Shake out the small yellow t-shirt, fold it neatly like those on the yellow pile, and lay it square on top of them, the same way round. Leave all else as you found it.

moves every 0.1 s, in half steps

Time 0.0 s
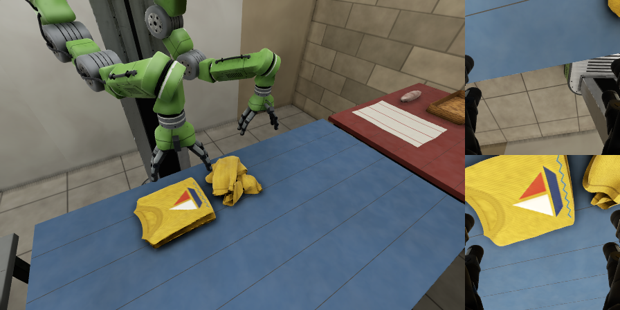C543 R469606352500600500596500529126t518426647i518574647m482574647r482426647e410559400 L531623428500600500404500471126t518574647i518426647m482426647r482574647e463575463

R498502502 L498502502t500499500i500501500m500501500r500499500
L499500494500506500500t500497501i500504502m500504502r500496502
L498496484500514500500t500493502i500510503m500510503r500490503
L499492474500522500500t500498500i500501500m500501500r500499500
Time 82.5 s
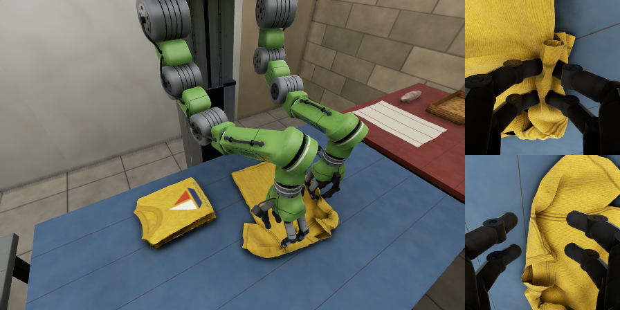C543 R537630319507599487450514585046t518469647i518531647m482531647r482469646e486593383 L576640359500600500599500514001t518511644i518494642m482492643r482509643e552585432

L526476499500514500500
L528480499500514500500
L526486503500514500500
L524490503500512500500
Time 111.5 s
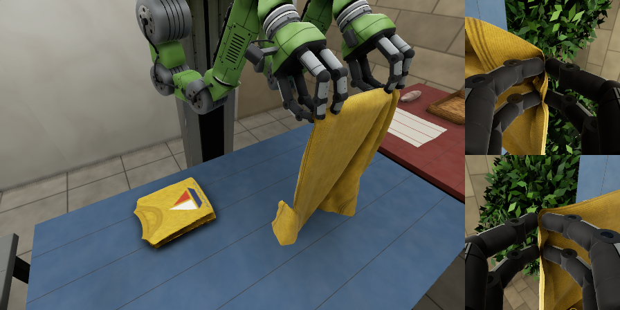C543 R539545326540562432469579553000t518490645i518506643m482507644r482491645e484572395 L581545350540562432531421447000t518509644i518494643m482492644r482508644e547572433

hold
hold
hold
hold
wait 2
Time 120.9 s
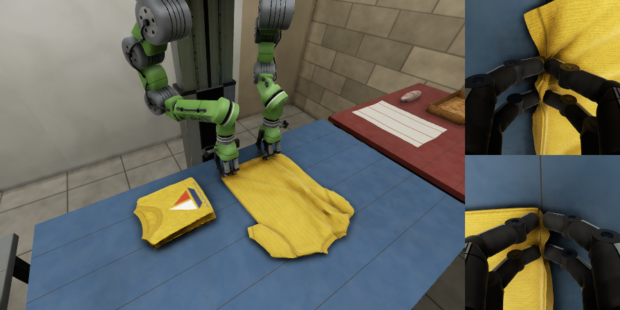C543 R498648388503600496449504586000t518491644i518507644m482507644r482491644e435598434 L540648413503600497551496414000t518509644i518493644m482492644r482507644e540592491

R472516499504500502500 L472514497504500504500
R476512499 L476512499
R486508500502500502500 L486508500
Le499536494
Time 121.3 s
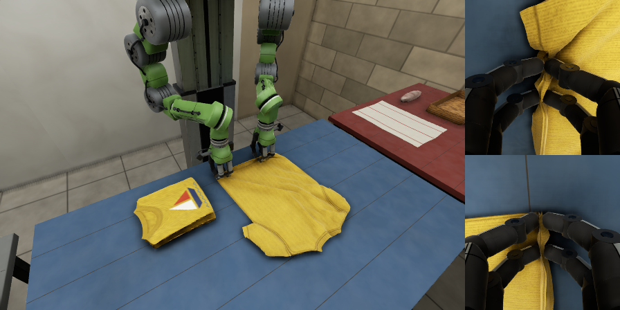C543 R493650388501600498449502586000t518491644i518507644m482507644r482491644e434598438 L535650413501600498551498414000t518509644i518493644m482492644r482507644e541593490

hold
hold
hold
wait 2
R500502500502496500500 L497502506502496500500
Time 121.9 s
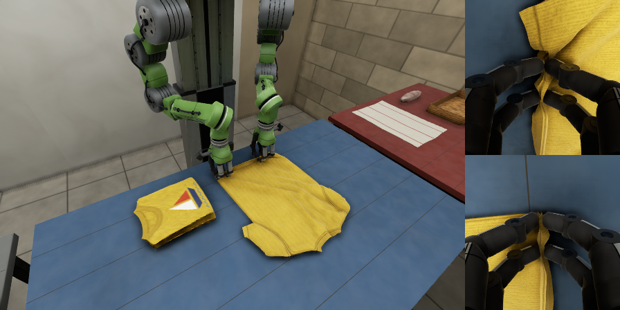C543 R493650388501600498449502586000t518491644i518507644m482507644r482491644e434598437 L535650413501600498551498414000t518509644i518493644m482492644r482507644e541593490

R500502500502494500500 L493502509502494500500
R502502500502492502500 L492502513502492502500e503504508
R502504500502490502500 L492504515502490502500e503508510
R500504500500490500500e502500498 L492504513502490500500e503508510
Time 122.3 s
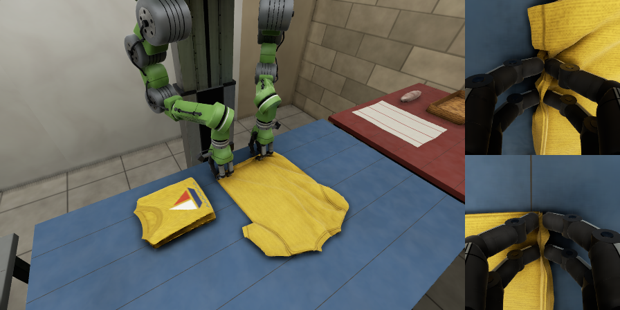C543 R494650388500600500443500582000t518491644i518507644m482507644r482491644e435598437 L534650416500600500557500418000t518509644i518493644m482492644r482507644e542593492

R500502500500492500500e500494500 L492502513502492500500e503502508
Re500494498 L495502507e502500504
R500504502500498500500 L498502502500498500500e500500502
L500504500500498500500e500500500
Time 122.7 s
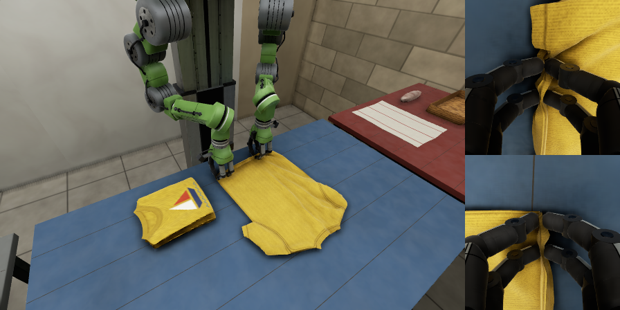C543 R494651388500600500441501580000t519491644i518507644m482507644r482491644e435597437 L533650417500600500559500419000t518509644i518493644m482492644r482507644e542594493

Le500500500
R500502500 L500502500
hold
Rt500521488i500471481m500469480r500531480 Lt500479489i500530481m500530481r500470481
Rt500507496i500489494m500487493r500514493 Lt500494496i500512493m500513493r500488493
Rt500489501i500511502m500511501r500491501 Lt500512501i500489501m500490501r500511501
Rt500483502i500520503m500519502r500482502 Lt500518502i500480502m500481502r500519502
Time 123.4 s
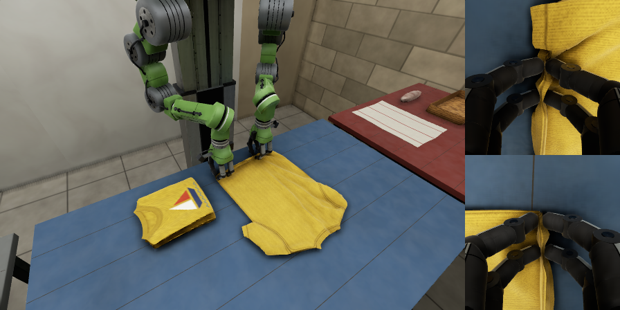C543 R494650388500600500441500581004t519489644i518508643m482509644r482491644e435597437 L533650417500600500560500420001t518511644i518493643m482491644r482509644e542594493

Rt500481502i500523503m500522502r500479502 Lt501519503i500477504m500479503r500522503
Rt500490502i500513502m500513502r500487502 Lt500509502i500486502m500487502r500513502
Rt500498501m500504501 Lt500504501i500495501m500496501r500504501
Rt500501500
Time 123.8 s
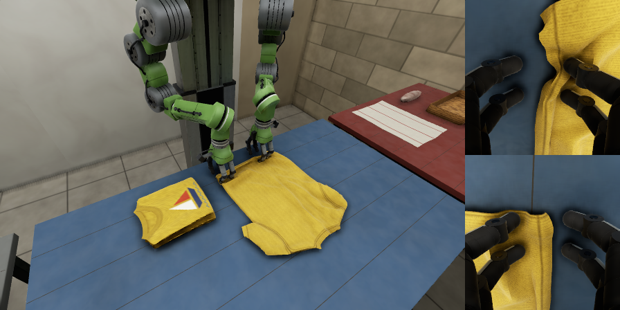C543 R494650388500600500441501580040t519472647i518528647m482528647r482473647e435597437 L533650417500600500560500420039t518528647i518472647m482472647r482527647e542594493

Ri500499500
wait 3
Lt501500500
Rr500499500
R500500500i500501500m500501500r500498500 L500500500t500501500m500499500r500501500
R500486500 L500482500e500500498
R500468500t500499500r500498500 L500460500t500502500i500499500r500502500e498502496
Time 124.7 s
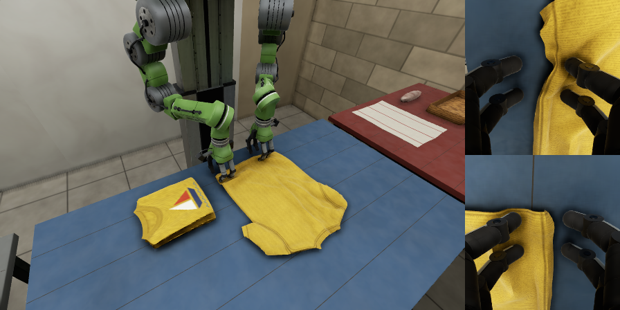C543 R494648388500600500441500580039t519473647i518528647m482528647r482471647e435597437 L533647417500600500560500420040t519529647i518472647m482472647r482528647e542594493

R500458500m500501500r500499500e502492498 L500448500t500501500m500499500e499498494
R500456500t500498500i500502500m500502500e502502498 L500448500i500498500m500498500e499494492
R500458498500500500500e504506496 L504456498498502498500r500501500e498492496
R501460494498502500500t500498500r500499500 L512466497496504498500t500501500i500498500r500501500e498492500
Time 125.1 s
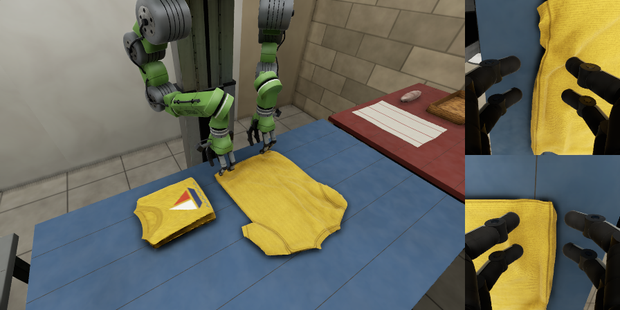C543 R494638387501600499441501581043t519471647i518529647m482529647r482471647e436596436 L533637417501600498559498419043t519529647i518471647m482471647r482529647e542593492

R504464486494504497500 L525470493493504495500i500499500r500501500
R503466474493504495500t500498500i500502500m500502500r500498500 L540474488493504493500t500501500i500499500m500499500r500502500
R505468458491506493500t500499500 L556476484493504493500i500499500
R506470446491506493500t500499500i500502500m500502500r500498500 L573476480491504495500t500501500i500498500m500498500
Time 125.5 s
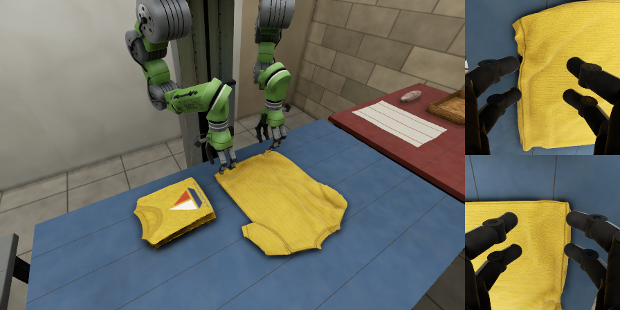C543 R495630380505600493444509583046t519469647i518531647m482531647r482469647e439594435 L544630414505600492556491418045t519530647i518470647m482470647r482531647e540592491

R510472435489506495500t500499500 L583480475491504493500
R510472429489506495500t500498500i500502500m500502500r500498500 L592482470489506493500t500502500r500501500
R510472427489506493500 L598482469489506493500i500499500
R508474428489506493500t500498500i500502500m500502500r500498500 L598480469491504491500t500502500i500499500m500498500r500502500
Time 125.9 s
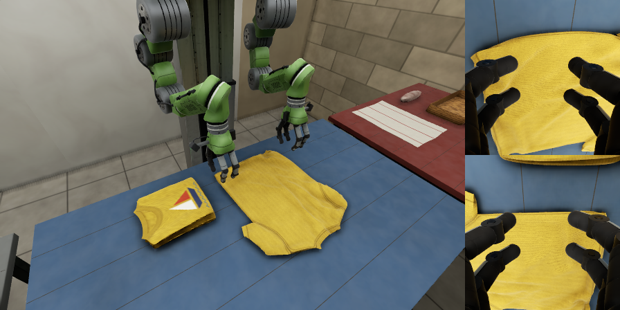C543 R497624365510598485449518584050t519467647i518533647m482533647r482467647e447595430 L564626407508598485552483417048t519532647i518468647m482468647r482532647e535596484

R510474435493506495500 L594480471491504491500i500499500
R509472437t500498500i500502500m500502500r500498500 L588478470491504491500i500498500r500502500
R509474439498500500500 L580476471t500501500m500499500
R509476441i500502500m500502500r500498500 L574474470t500502500i500498500m500498500r500502500
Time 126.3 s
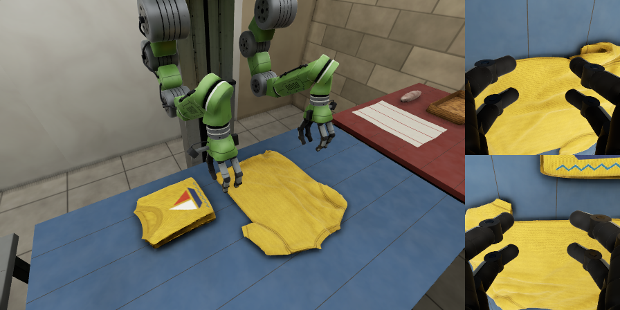C543 R499618351511598483450520584053t519465647i518534647m482534647r482466647e455593421 L582620401512597480550477416051t519533647i518467647m482467647r482533647e539597472

R509476443t500499500 L572474470498500498500i500498500
R509478443t500498500i500502500m500502500r500498500 L570474472r500502500
R509478443 L568476472t500501500i500498500m500498500r500502500
R508480445 L564476471t500502500i500498500r500502500
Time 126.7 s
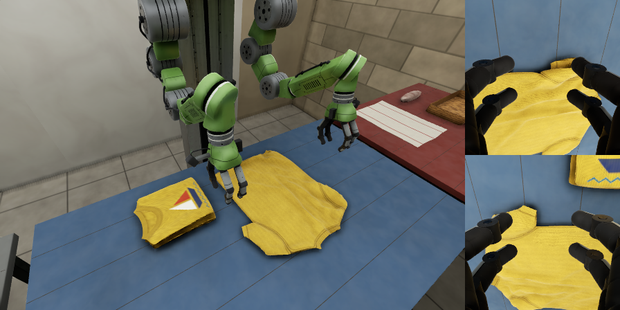C543 R501613338511598483450520584057t519464647i518536647m482536647r482464647e461589410 L597615394512597480549476416054t519535647i518465647m482465647r482535647e547593461

R508482447i500501500m500501500r500499500 L560478473m500498500
R508484451t500499500i500501500m500501500r500499500 L557478474t500502500i500498500m500498500r500502500
R507484453 L555480476
R507486455t500499500i500502500m500502500r500498500 L551480478i500498500m500498500r500502500
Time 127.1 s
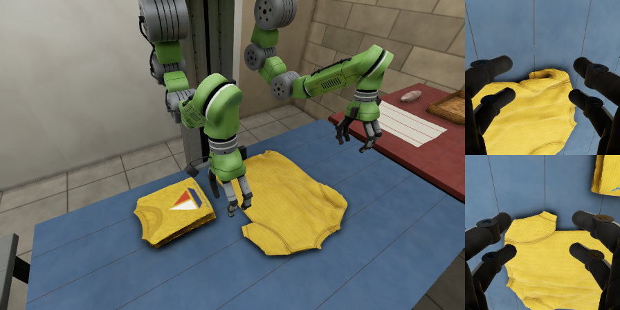C543 R503609327510598483450520584058t519463647i518537647m482537647r482463647e465585400 L610610388512597480550476416058t519537647i518463647m482463647r482537647e557589451

R507488459t500499500 L545482479t500501500
R504490464i500501500m500501500r500499500 L538484482
R500494480 L523490489
R499498494 L508496497
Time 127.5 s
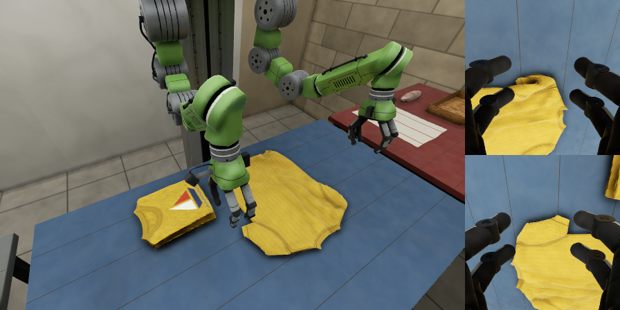C543 R503607321511598483450520584060t519462647i518538647m482538647r482462647e468583393 L617607385512597480550476416060t519538647i518462647m482462647r482538647e563586446

hold
L498500504
hold
R500502502
hold
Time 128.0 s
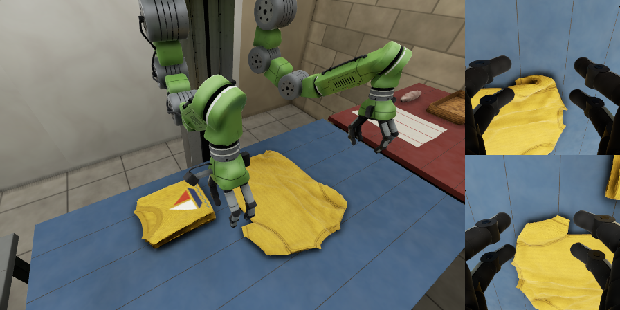C543 R503607321511598482450521584060t519462647i518538647m482538647r482462647e468583393 L617607385513597479549476417060t519538647i518462647m482462647r482538647e563586446

R500502504
hold
hold
hold
R508512503502500500500t500502500i500498500m500498500r500502500 L494512497502500502500t500498500i500502500m500502500r500498500
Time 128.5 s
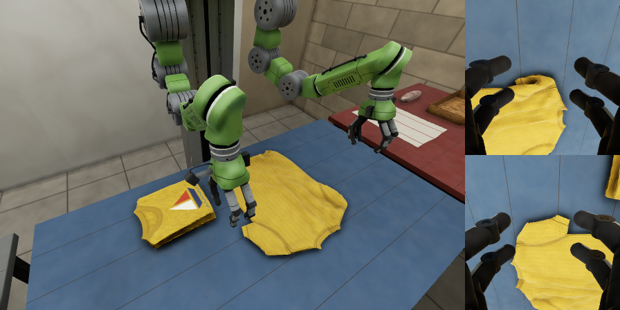C543 R504607321511598482450521584060t519462647i518538647m482538647r482462647e468583393 L617607385513597479549476417060t519538647i518462647m482462647r482538647e563586446

R518522504504500502500t500506499i500491499m500491499r500509499 L489524493504500502500t500493499i500509499m500510499r500491499
R526530503504500502500t500504500i500496500m500496500r500504500 L485530490506500503500t500496500i500504500m500504500r500496500
R530534503506500503500t500508499i500488498m500488498r500512498 L485532490506500505500t500491499i500512498m500512498r500488498
R532536506506500503500t500501500i500498500m500499500r500501500 L483536490507500505500t500499500i500501500m500502500r500499500
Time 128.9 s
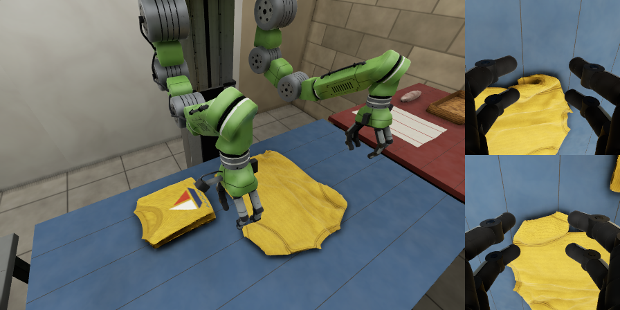C543 R509613322509599486450517585047t519468646i518531646m482531646r482469646e470585392 L614613383510598483550480416046t519531646i518469646m482469646r482531646e563587445

R534538506506500505500t500503500i500495500m500495500r500504500 L481540488507500505500t500496499i500506499m500506499r500494499
R536540506506500505500t500512497i500484496m500484496r500516496 L479540488507500505500t500488497i500517496m500517496r500483496
R536540504506500503500t500504501i500496501m500496501r500504501 L479542488507500505500t500496501i500503501m500504501r500497501
R536540504506500503500t500502501i500500501m500500501r500501501 L481542488507500505500t500498502i500500502r500500502
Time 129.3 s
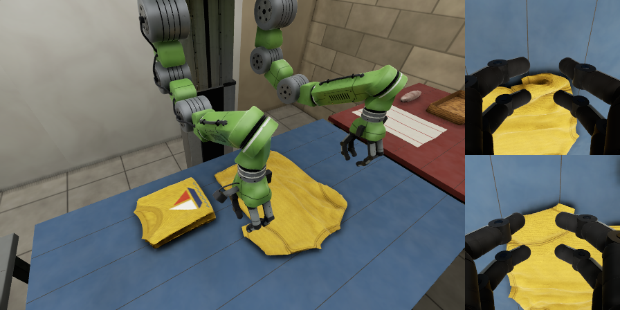C543 R516622322505599491449511586027t519477645i518519644m482519644r482480644e474586389 L610622380506599489551488415025t519522645i518481644m482482644r482519644e562589443

R536542506508500503500t500503500i500496500m500496500r500504500 L480540486507500505500t500498500i500504500m500504500r500496500
R536540506508500503500t500514495i500480493m500480493r500520493 L479540488508500503500t500487496i500519494m500519494r500481494
R534538506506500503500t500503501i500497501m500497501r500503501 L481538488508500503500t500496500i500503500m500503500r500497500
R532536506504500502500t500500503m500503503r500497503 L483536488506500505500t500499502
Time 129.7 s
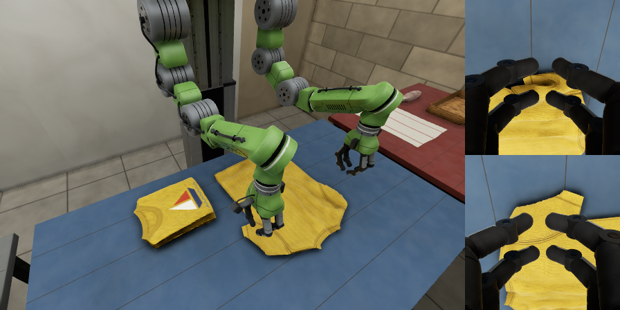C543 R524630323502600496449504586011t519484644i518510643m482511643r482489643e479587386 L606630377503600496551495414010t519516644i518489643m482490643r482511643e561590440

R530534503504500502500t500498502i500501502m500502502r500498502 L483534490506500505500t500501502i500499502m500499502r500501502
R528530503504500502500t500510497i500485495m500485495r500514495 L483530490506500503500t500500501i500499502m500499502r500501502
R522526504504500502500t500502499i500499500m500499500r500501500 L487526492504500502500t500496499i500504499m500504499r500496499
R512516503t500506498i500494498m500494498r500506498 L492516497502500502500t500489496i500513495m500513495r500487495
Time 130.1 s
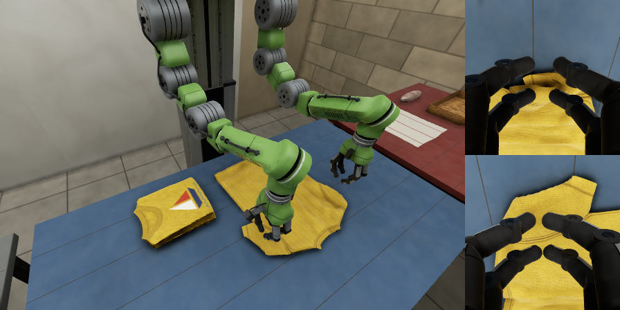C543 R530637324500600500449500586005t519487645i518507644m482508644r482492643e483588384 L603637375500600500551500414015t519517646i518485646m482486646r482515646e561591438

Rt500497502i500509503m500508503r500492503 Lt500499500i500499500m500498500r500501500
R498500502500500498500 Li500495502r500505502
Lm500492503
Lt500502501
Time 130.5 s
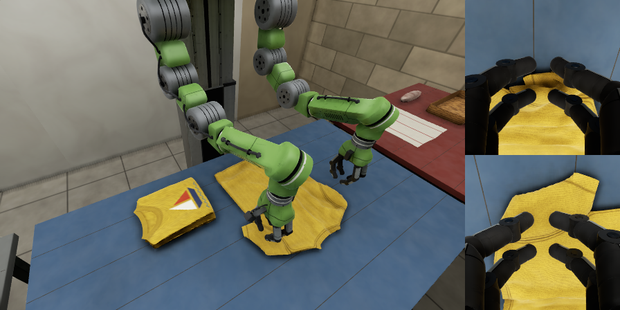C543 R531638324500600500449500586015t519484647i518515646m482515646r482485646e484588384 L602637375500600500551500414014t519515646i518485646m482485646r482515646e561591438

hold
Rm500501500
hold
L498500502
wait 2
R500508500 L498510502
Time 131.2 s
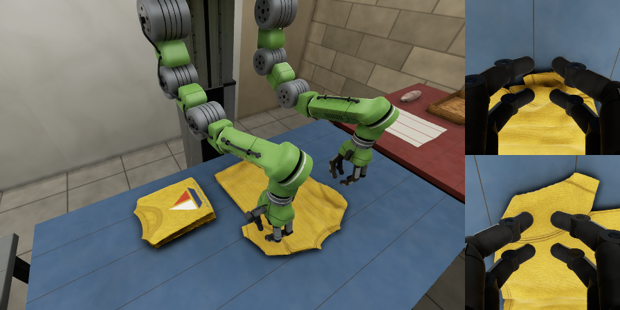C543 R531638324500600500449500586016t519484647i518516646m482516647r482484646e484588384 L602637375500600500551500414015t519516647i518484646m482484647r482516646e561591438

R500518502 L498518502
R498524502 L496526500
R498528502 L496528498
R498530502 L496530500
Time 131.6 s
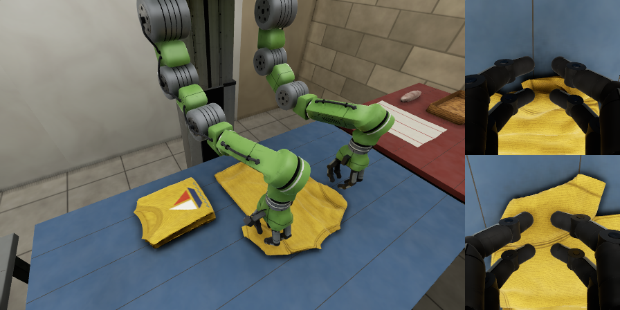C543 R531643324500600500449500586016t519484647i518516646m482516647r482484646e483589384 L602643374500600500551500414015t519516647i518484646m482484647r482516646e561593438

R498532502 L496530500
R500530500 L496530500
R500530502 L496530500
R500526502 L498528502
